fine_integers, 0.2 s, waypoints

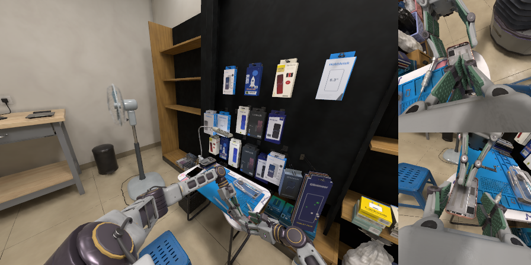R 605 258 34, 9 87 -49, 99 -11 0, 66. L 603 319 37, -10 -71 -69, -99 13 0, 3. Camera 89 71 691, 64 69 -34, 73 -68 0
60471,25837,3442,-16684,-15018,-9838,6625,60339,31916,3740,16120,-18440,6856,297

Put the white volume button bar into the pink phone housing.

60472,25847,3431,-16689,-15015,-9831,5717,60342,31906,3741,16123,-18457,6862,1797
